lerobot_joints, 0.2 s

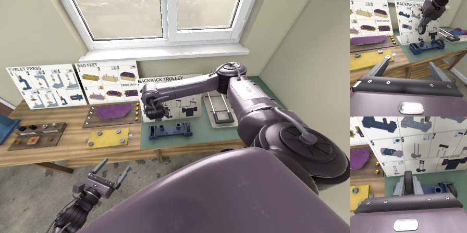R joints 78 35 -94 105 -84 -48 4, 528 -165 165, 53 -23 -82, -40 -92 0, 21. L joints -34 65 -22 124 3 8 -147, 371 132 137, 63 -71 -33, -75 -66 0, 110. Torso joints 759. Base. Head -30 54. Camera 117 -36 710, 51 -29 -81, -50 -87 0
{"right_j1.pos": 77.6, "right_j2.pos": 35.1, "right_j3.pos": -93.8, "right_j4.pos": 105.0, "right_j5.pos": -84.0, "right_j6.pos": -47.9, "right_j7.pos": 3.8, "right_grip.pos": 19, "left_j1.pos": -33.5, "left_j2.pos": 65.0, "left_j3.pos": -22.4, "left_j4.pos": 123.7, "left_j5.pos": 3.1, "left_j6.pos": 8.5, "left_j7.pos": -147.3, "left_grip.pos": 100, "t1.pos": 759.0, "forward.pos": 0.0, "left.pos": 0.0, "turn_left.pos": 0.0, "pan.pos": -30.1, "tilt.pos": 54.1}

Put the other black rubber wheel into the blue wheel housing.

{"right_j1.pos": 83.4, "right_j2.pos": 23.5, "right_j3.pos": -104.5, "right_j4.pos": 102.5, "right_j5.pos": -83.8, "right_j6.pos": -43.7, "right_j7.pos": 16.2, "right_grip.pos": 0, "left_j1.pos": -33.6, "left_j2.pos": 65.0, "left_j3.pos": -22.4, "left_j4.pos": 123.8, "left_j5.pos": 3.1, "left_j6.pos": 8.5, "left_j7.pos": -147.4, "left_grip.pos": 100, "t1.pos": 759.3, "forward.pos": 0.0, "left.pos": 0.0, "turn_left.pos": 0.0, "pan.pos": -30.0, "tilt.pos": 54.1}
